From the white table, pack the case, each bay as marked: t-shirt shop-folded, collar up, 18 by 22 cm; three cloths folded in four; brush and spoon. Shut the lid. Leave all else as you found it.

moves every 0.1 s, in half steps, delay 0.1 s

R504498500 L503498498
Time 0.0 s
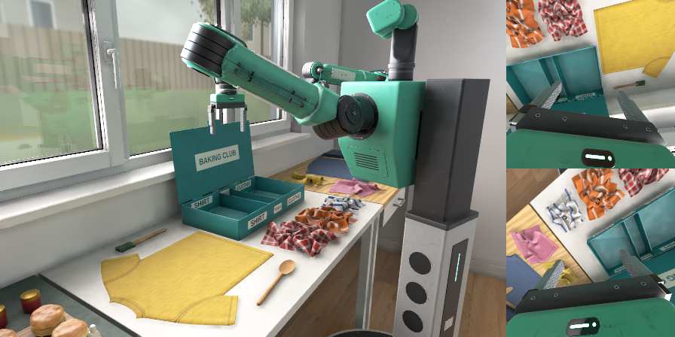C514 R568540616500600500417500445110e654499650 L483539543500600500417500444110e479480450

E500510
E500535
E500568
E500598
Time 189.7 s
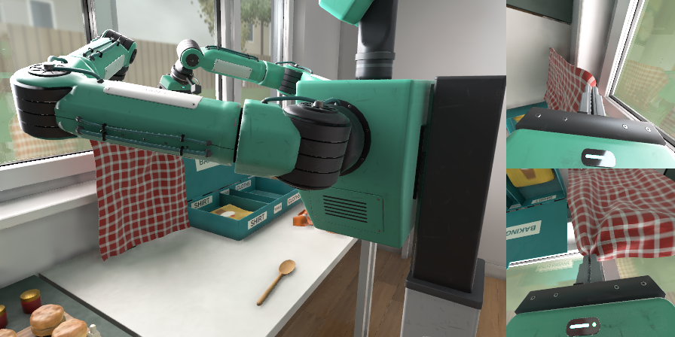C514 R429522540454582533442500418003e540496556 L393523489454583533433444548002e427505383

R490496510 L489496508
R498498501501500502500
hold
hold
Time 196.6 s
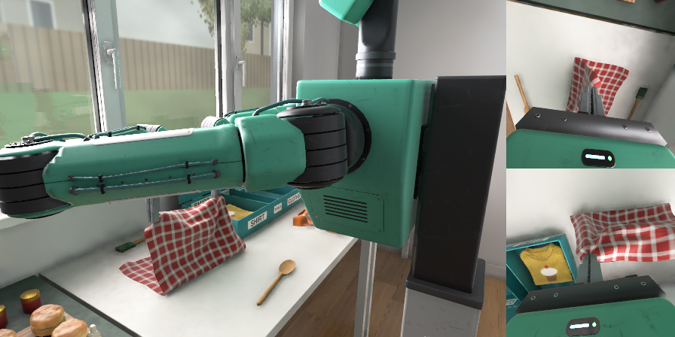C514 R472589509497600502442500419003e547527565 L435588459497600502418497558002e426532366

R469532519498500497500 L466532521
R468536520 L467536523499500498500e499512530
R466540521497500500500 L466540524498500497500e499512530
R467542523497500500500 L466540524
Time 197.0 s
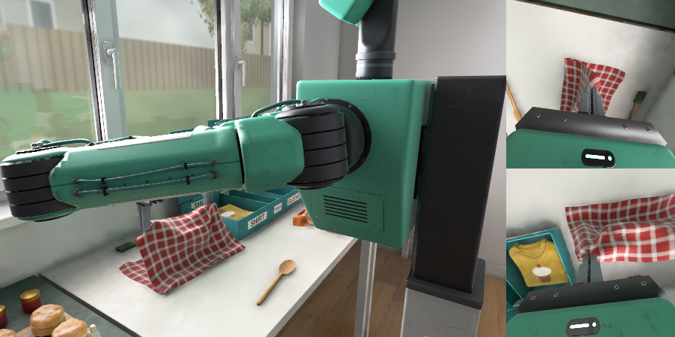C514 R465597514499600500442500419003e544532563 L427596464500600500419500558002e426535371

R467542523e478520483 L467544523
R468542520e478514483 L466544521
R469544519e476524480 L468544520
R472544520e479528481 L471544518500500500500
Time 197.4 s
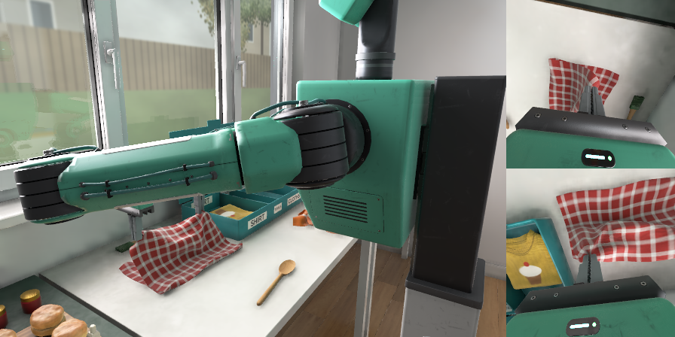C514 R457607518500600499442499419003e540536560 L420606469500600500419500558002e427539377

R474542518 L474542518
R477540516 L477540516
R480536514 L479538515
R484534512 L482534513
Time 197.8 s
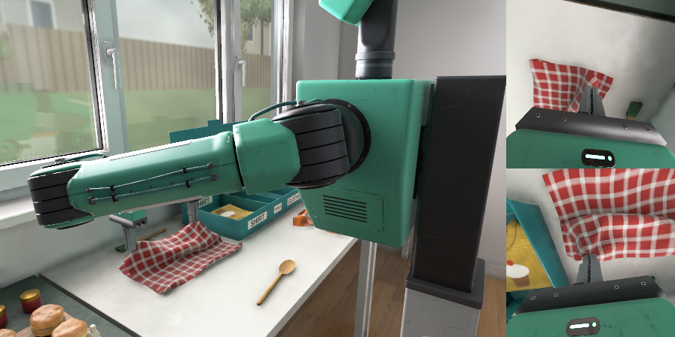C514 R451616522500600499442499419003e537541556 L414616473501600499419501558002e428543382

R485532510 L487532509
R487530509 L489530508
R490528507 L490528507
R493524505 L492524506
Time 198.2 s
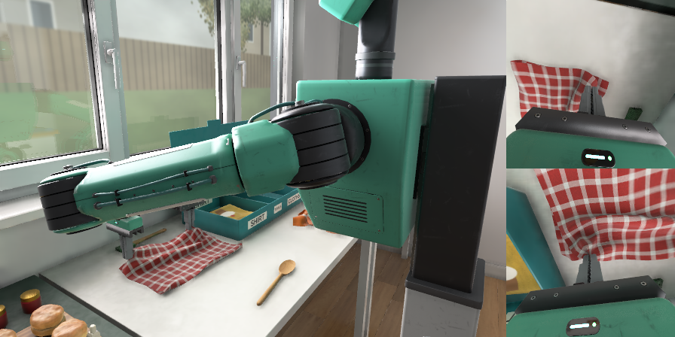C514 R448623524500600499442499419003e535545553 L411623475501600499419501558002e429547386

R493520505 L493520505
R493518505 L495518506
R495516503 L496518505
R498510501 L498510501
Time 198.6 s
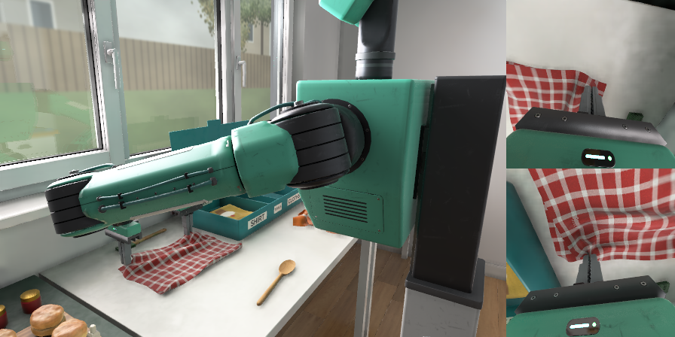C514 R446628525500600499442499419003e533548551 L409628476500600500419501558002e430550388

hold
hold
hold
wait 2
R500498500 L501498502
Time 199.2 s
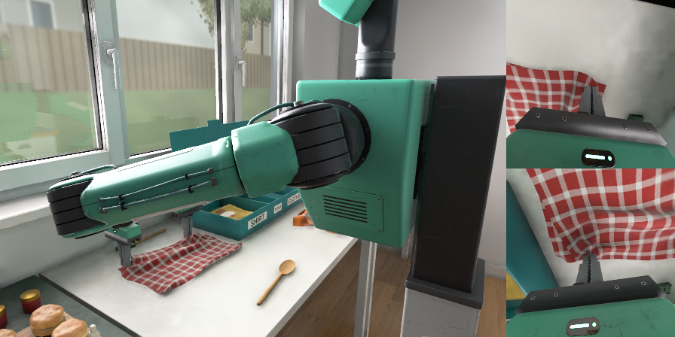C514 R446628525500600499442499419003e533548551 L409628476500600500419500558002e430550388

R500496500
hold
hold
hold
R506488498e496490501 L505488497
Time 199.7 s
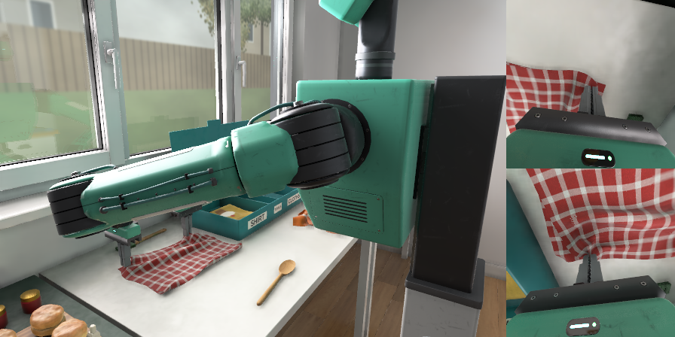C514 R446628525500600499442499419003e533548551 L408628476500600500419500558002e430550389

R509478496 L508478494
R513470494 L510472493
R514472492 L513470494e495484496
R514468492502500499500 L513468494e495482496
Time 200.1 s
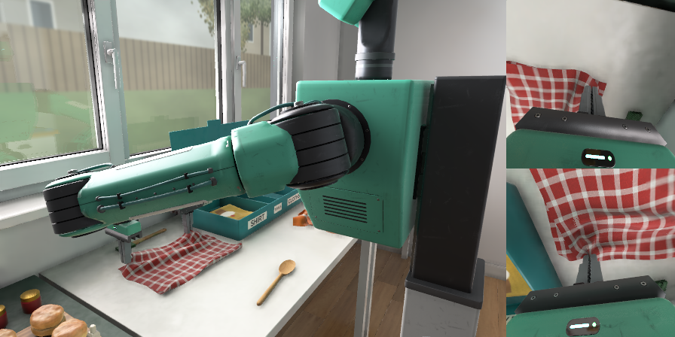C514 R447624524499600500442499419003e535545553 L410624475500600500418500558002e429547386

R518464490 L514466492
R521460488 L519462489
R522456487499500498500 L521458488
R526452484 L522454487
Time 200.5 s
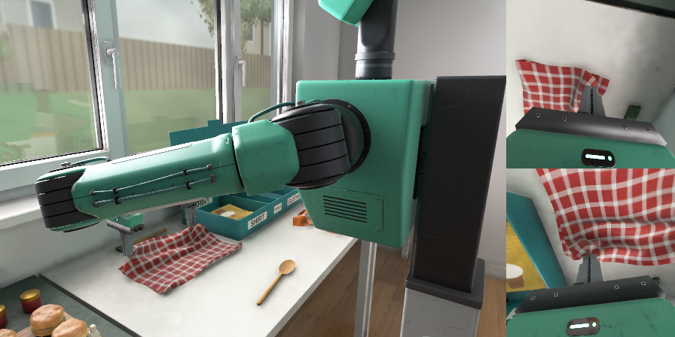C514 R451616522500600500442500419003e537541556 L413617473500600500419500558002e428543382

R530452484 L526452484
R535450480e513474515 L531448481
R537446479e513468515 L534448479500500500500
R542446473 L539446475
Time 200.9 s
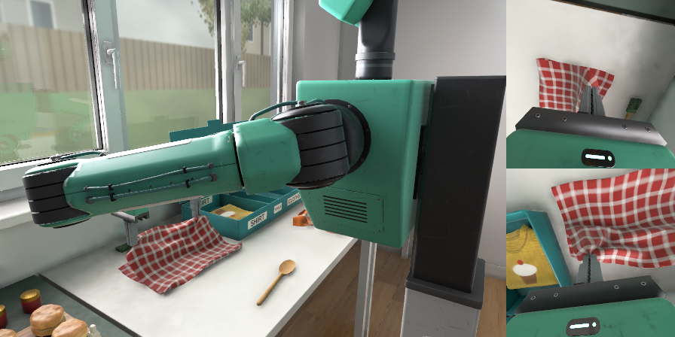C514 R457606519500600500442500419003e541535560 L418606470500600500419500558002e427539377

R546446472 L542448473
R548448471 L543448475e497476475
R548450471 L545450473e498476480
R550456470501500502500 L543452475500500500500e499480481
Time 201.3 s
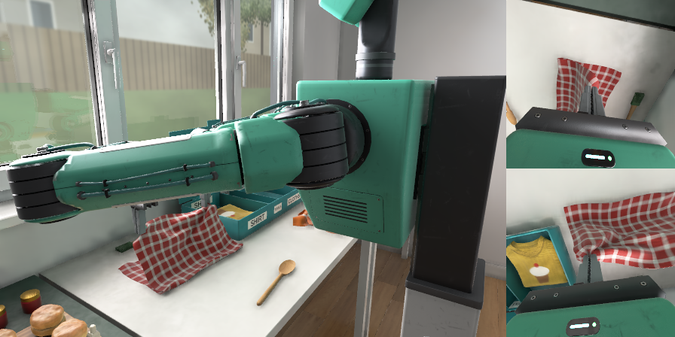C514 R467594512500600500442500419003e545529564 L427595464500600500419500558002e426534370

R548456471503500505500 L542454473502500503500e500482476
R548458471503500505500 L540456474502500503500e500482476
R546462472503500505500 L540456477503500505500
R542470473503500505500 L538462478503500505500
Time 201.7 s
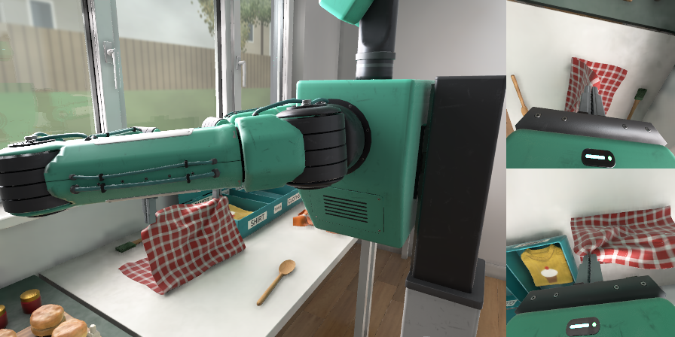C514 R477585506496600503442500419003e550525567 L436586459497600502419497558002e426530365

R538478478502500503500 L534468479502500503500
R535484480502500503500 L531476481502500503500
R529492482 L527484483
R526502484 L526492484501500502500
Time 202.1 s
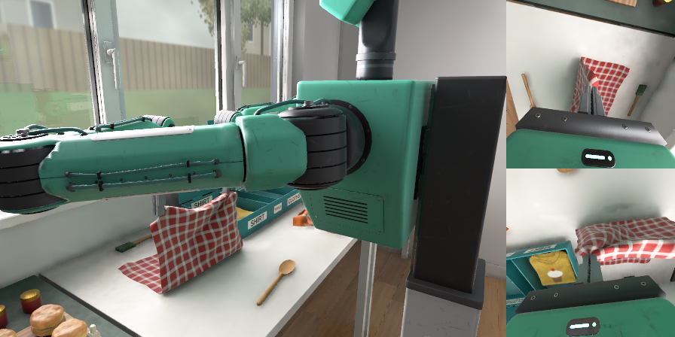C514 R485581501493600505442500419003e552523568 L443580454494600504419492558002e427528361

R522512487 L524498488
R521518488 L524504488
R518518490 L521506488500500500500
R511512492 L514504492
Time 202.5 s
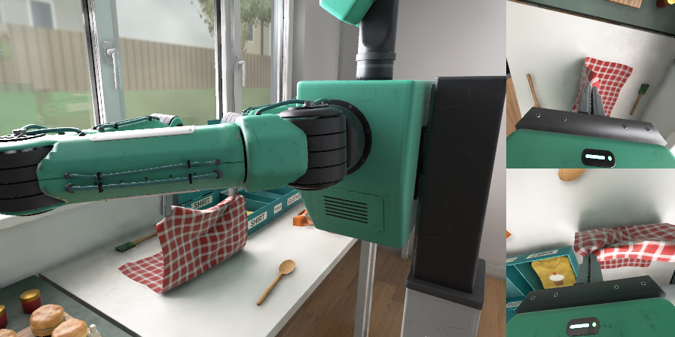C514 R489584499493600505442500418003e552525568 L448580452493600505419492558002e427528359

R505504497
hold
hold
hold
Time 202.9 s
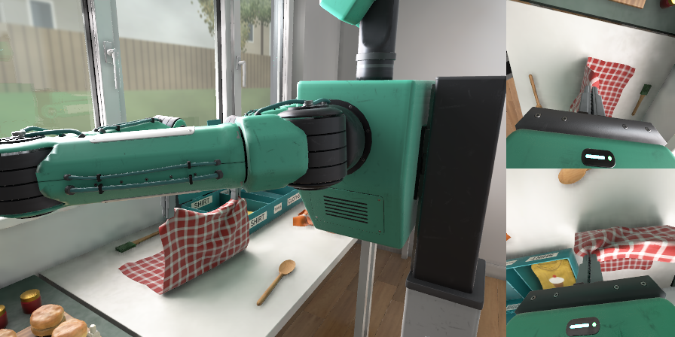C514 R490585498493600505442500419003e552526568 L448580451493600505419492558002e427529359

L502498499
hold
hold
hold
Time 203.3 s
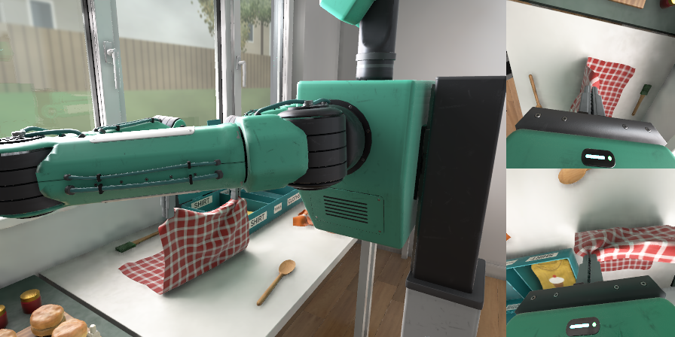C514 R490585498493600505442500419003e552526568 L448580451493600505419492558002e427529359

hold
hold
hold
hold
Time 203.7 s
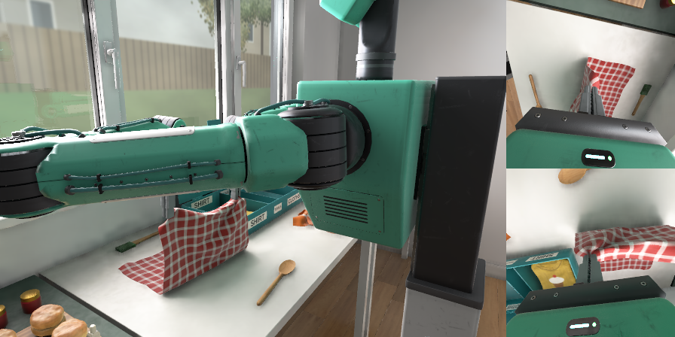C514 R490585498493600505442500419003e552526568 L448580451493600505419492558002e427529359

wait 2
R501498502
R496498505 L496502505
R489498508 L490504510
R484500512499500498500e496494498 L485506510499500498500
R482500513 L484506512
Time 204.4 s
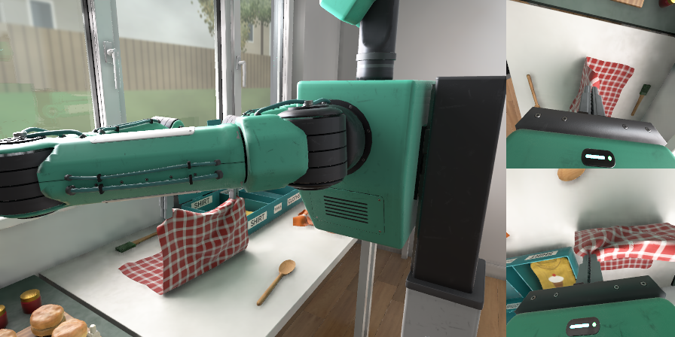C514 R488585500494600504442500419003e552526568 L447581452493600505419492558002e427529360

R480500514499500498500 L483508514499500498500
R482502515499500498500 L483510514498500497500
R478500518499500498500 L482510515
R475500517498500497500 L479512515499500498500
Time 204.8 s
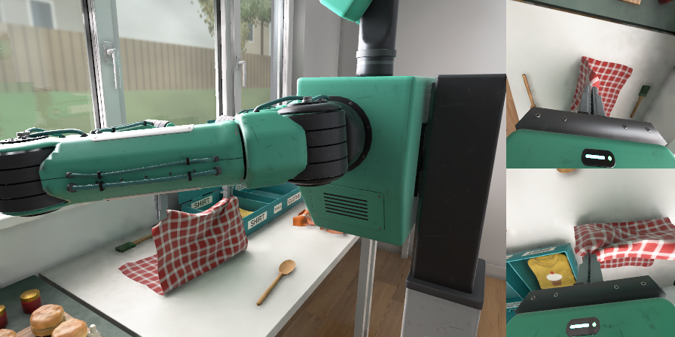C514 R482586504496600503442500418003e551525567 L442584456496600503419495558002e427529363

R472504520 L475514517498500497500
R472508522499500498500 L472516520
R468514525499500498500 L472520522499500498500
R467518526498500497500 L469522522499500498500
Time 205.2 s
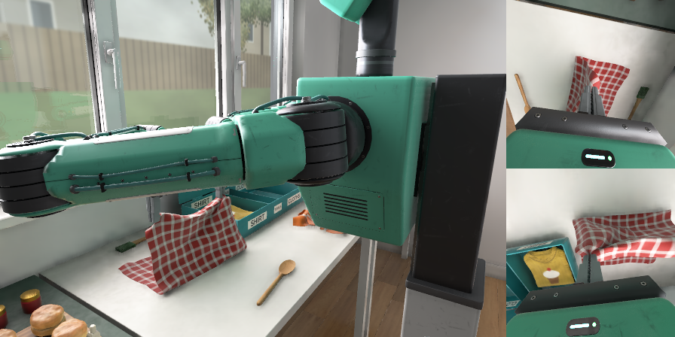C514 R475588508498600502442500418003e549527566 L435588460498600502419497558002e426531367

R465524527 L467526523498500497500
R465526527 L467528523
R465530527500500500500 L468530525
R465532527 L467532526
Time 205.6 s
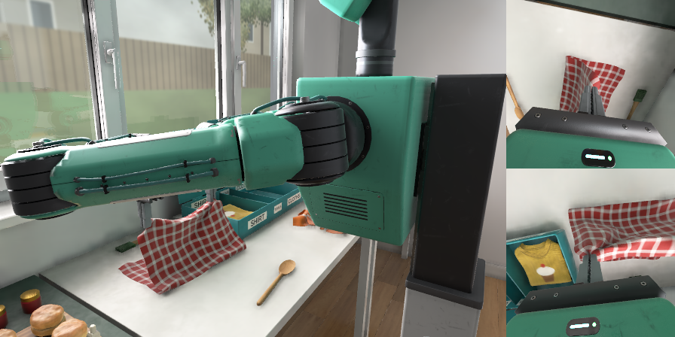C514 R467594514500600501442500418003e546530564 L428595466500600501419500558002e426535372

R464536525e482514488 L466536524
R464538525 L467540526e500514532
R468540525 L469540522
R472540522 L472538522
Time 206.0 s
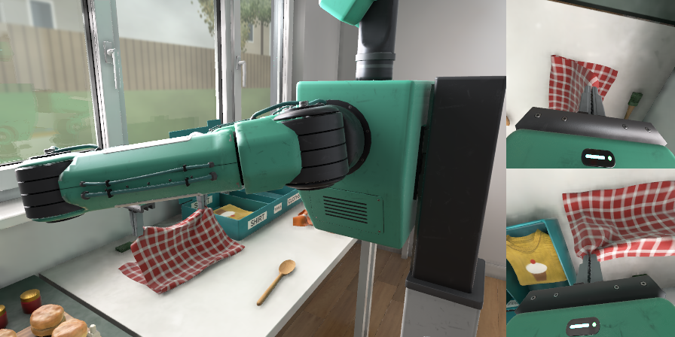C514 R459603520500600501442500418003e542534561 L420603471500600501419499558002e426538378

R475544520 L475542517
R475544517 L475542517
R480544517 L479542515
R483542514 L483540514
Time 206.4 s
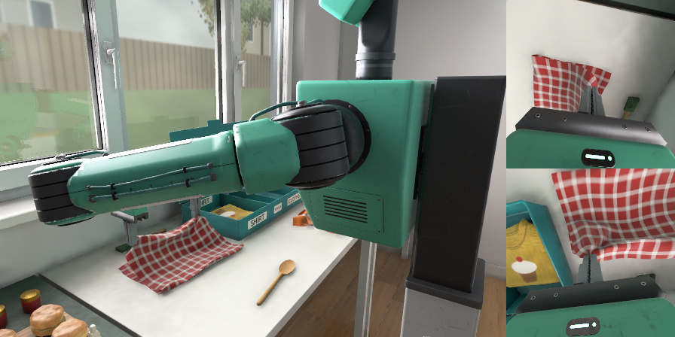C514 R453613524500600501442500418003e539540558 L414613475500600501419500558002e428543384

R484538512 L485538510
R487536509e483518483 L490536507
R490534507e484514484 L492532506
R492530506 L492530506
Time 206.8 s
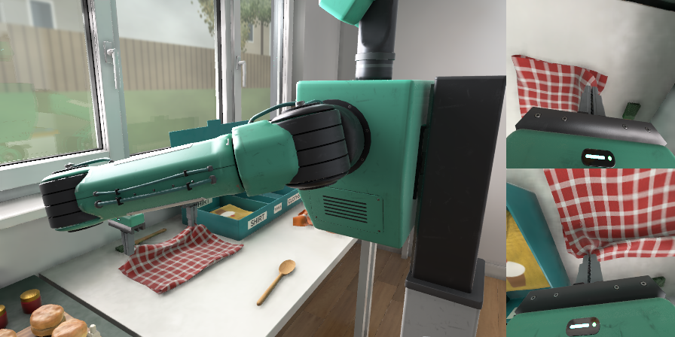C514 R450621527500600501442500418003e536543555 L411621477500600501418499558002e429547387

R492528506 L493528505
R493526505 L495524503
R494522502 L497522502
R495520503 L498522501
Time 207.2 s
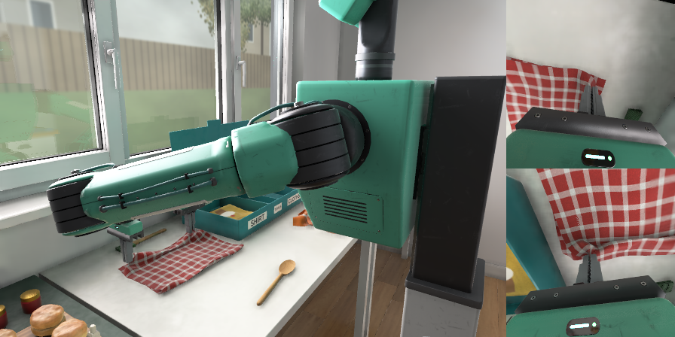C514 R448627528500600501442500418003e535547553 L409628478500600501418499558002e430550389

R497520502 L498520501e504506517
R497518502 L498516501
L501508502
R502502499
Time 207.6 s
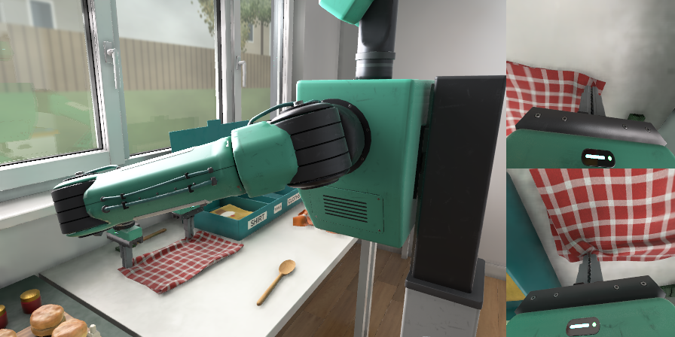C514 R447631528500600501442500418003e534549551 L409631479500600501419499558002e431551391

L502498499
hold
R503500500500500500510 L502498499500500500507
R505502504500500500507
R506500505500500500506 L500498500498500501510
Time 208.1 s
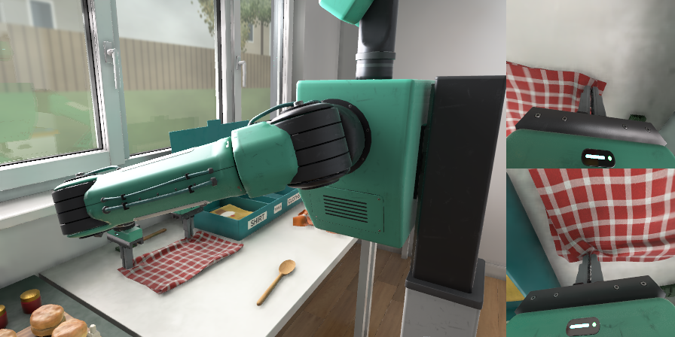C514 R447631528500600500442500418013e534549551 L409632478500600501419499558008e431551391

R506498505 L498498501
R505498507500500500510 L500496503500500500510
R506496508 L500496503
R504494509500502500504 L497496502500500500504
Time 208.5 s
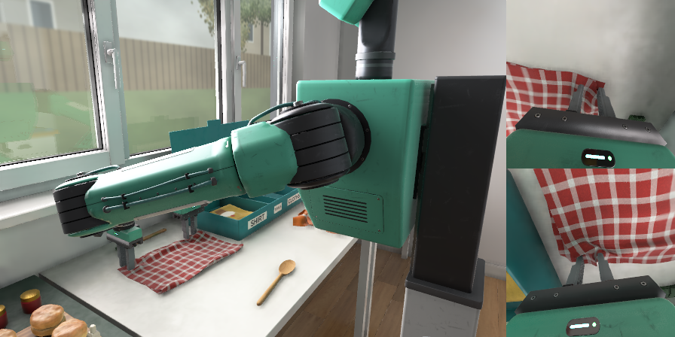C514 R447631530500600500442500418028e535549552 L408631479500600500419500558028e431551392

R503492508 L497494502
R505490507 L498490504
R502486503 L500482503
R503482500500500500503 L501470502500498500505
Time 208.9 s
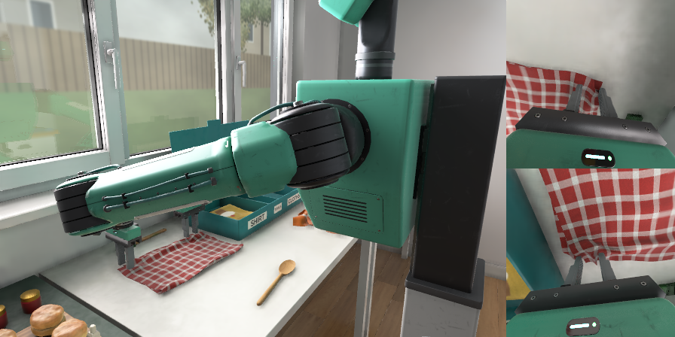C514 R448630531500600500442500419032e536548553 L407630480500600500418500558032e431550392

R503476498 L501464502499494498500
R504472499 L501462502499490498500
R505470497 L503464505498484501500
R507470495500500500505 L507468507498476501503
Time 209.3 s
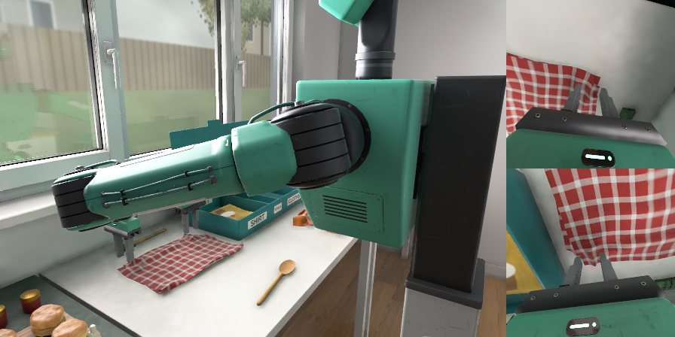C514 R448625531500600500442500419035e536546555 L407623480500600500415500553037e430547392

R511470492e499482506 L510472508500472500500
R517470486 L510478510500472500500
R522474482 L511482512500476500500
R522480482 L514488512500480500500
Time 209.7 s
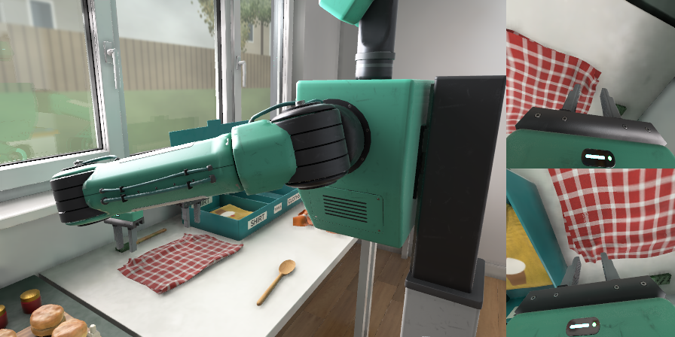C514 R451619529500600500442500419040e538542557 L409618482500600499406500535040e430546394

R518484485 L512492511500482500500
R514488485499500498503 L510496508500486500503e502496513
R510494490 L507498503
hold
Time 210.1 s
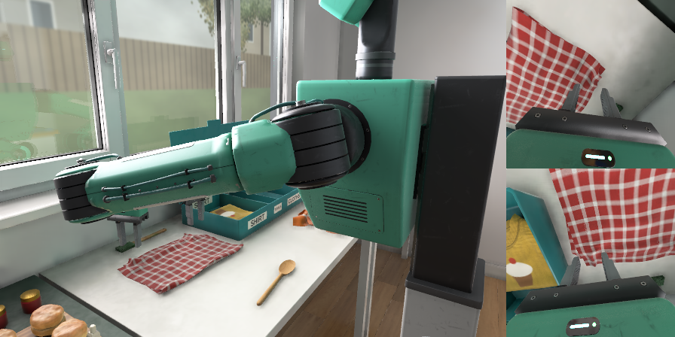C514 R454616526500600500442500419043e540541558 L411617485500600499403500524043e430545395

hold
R502498499 L502498499
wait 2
R509498491 L505496504501494502500
R516498484 L506494508501488502500
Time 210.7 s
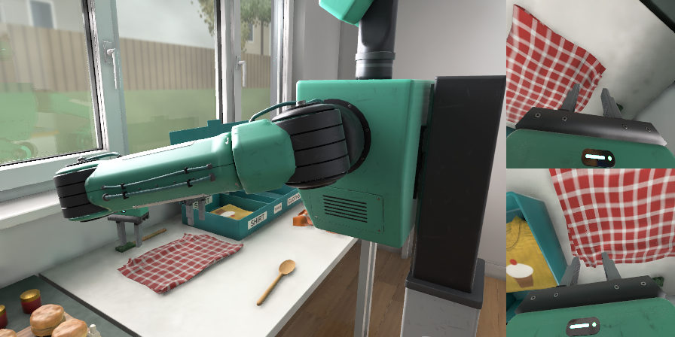C514 R454616526500600500442500419043e540541558 L411617485500600499403500523043e430545395

R518498480 L507494510500486500500
R518496477500500500503 L506496513500486500500
R520498473 L508496514500482500500
R521498471 L509494516500480500503
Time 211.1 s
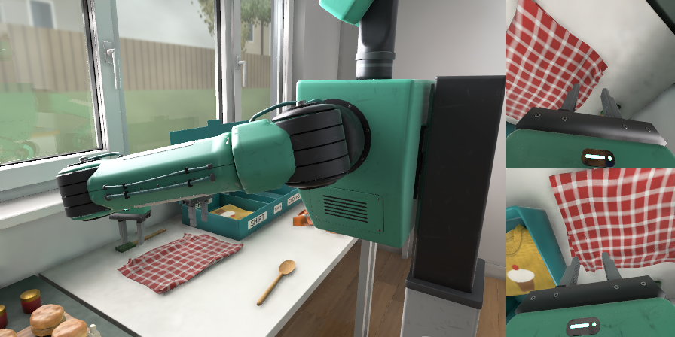C514 R458616521500600500442500419046e541541559 L412616487500600500401500512043e430545398

R523498467 L508494519500478500500
R524498464501500502500e497496500 L508494519501476502500
R522498458 L512496521501472502500
R521496453500500500504 L513496522500470500500
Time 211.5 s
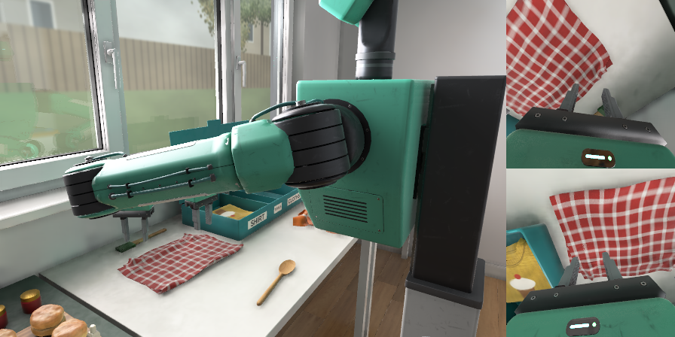C514 R462616514500600501442500419046e541541560 L413615492500600500400500495046e431546401

R520498449 L513498522500468500500
R518500449 L513498522500466500503
R510504444501500502500 L513500522499464498500e510500532
R504510436 L512500521499464498500
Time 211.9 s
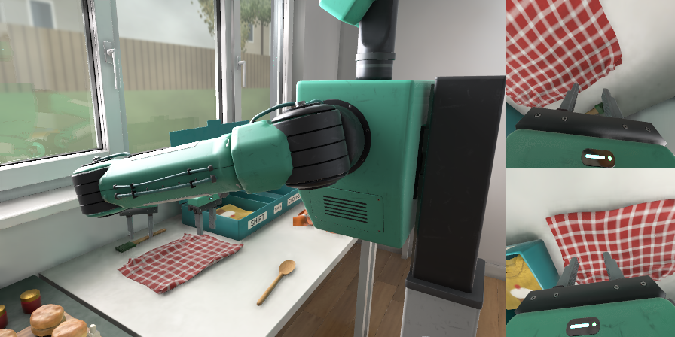C514 R466616503500600501442500419050e538542557 L416615497500600500405500470049e433547407

R498518431501500502500 L514502520499466498500
R494526429501500502504 L515504518499466498500
R492530437501500502500e466522463 L515504521497468500500
R493530451502500503500e473516468 L514504520498468501500
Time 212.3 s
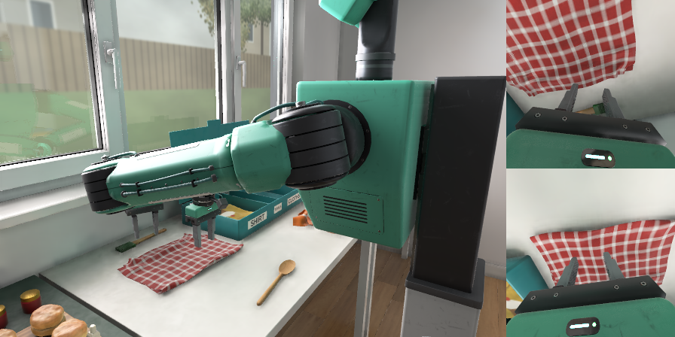C514 R465621488499600502442500419054e531547550 L419616501502600499416501446049e435548412

R496528471 L517506520500472500500
R501524484 L517506517499474498503
R503518493 L519508516499478498500
R503516498 L518510515499480498500
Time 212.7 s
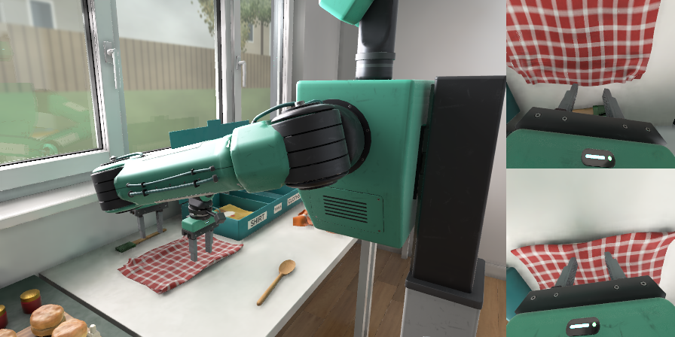C514 R464627482498600502442501419054e529550546 L422618506503600498429501429052e438549417

R503516500 L516512513500482500500
R503514500 L518512512498484501500
R503512500 L516510508498486501500
R502508499 L515508507499488498500
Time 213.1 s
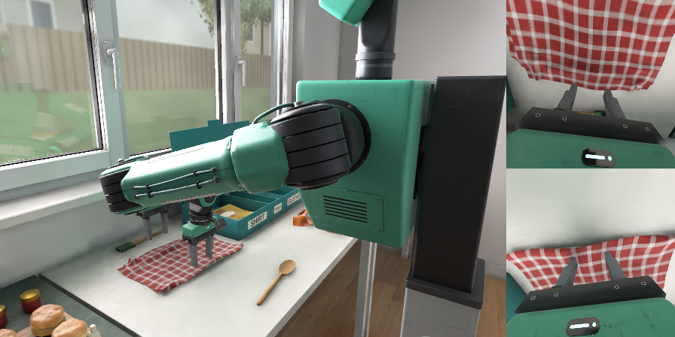C514 R464631482497600502442500419054e529552546 L425621509503600497439500421052e440551420

R502504499 L510504503
L506500501500498500500
hold
L502498499
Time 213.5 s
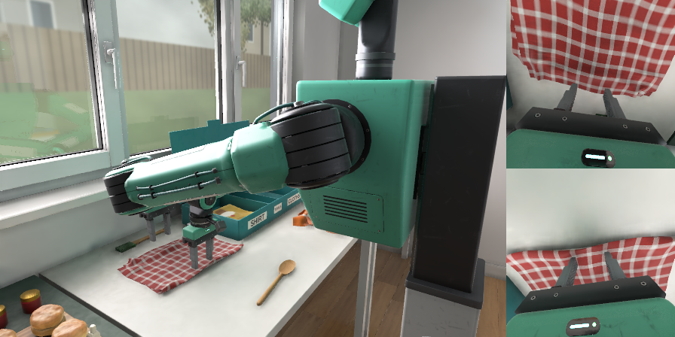C514 R464632482497600502442500419054e529553545 L426622510504600497443500418052e441552421

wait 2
R503498498 L503500498
R505500497 L505500497
R508500497500498503500 L505500497
R509500496 L504502495
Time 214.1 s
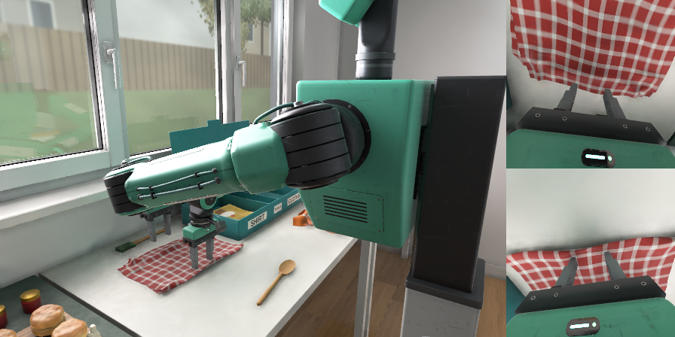C514 R465632482497600502442500419054e530553546 L427622510504600497443500418052e440552420

R511500495500500500500 L507504495
R510500493 L507504495
R511500492 L508504494
R513500491 L508504494
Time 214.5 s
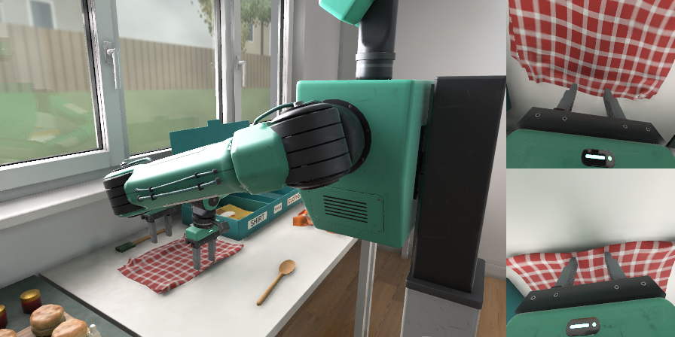C514 R467632481497600502442500418054e530553546 L428624509504600497443500418052e440553419

R513500491 L508504494
R513500491 L508504494
R511500492 L508506494
R511500492 L508504494500502500500
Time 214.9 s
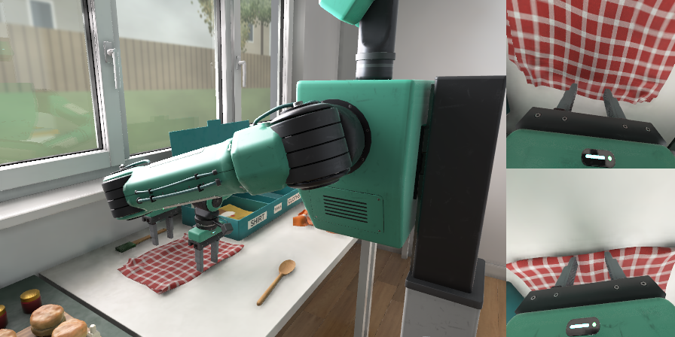C514 R469633479497600502442500418054e530554546 L429625508504600497443500418052e440554418

R510498493 L507504495
R508498494 L507502495
R507498495 L507502495
R505500497e497496500
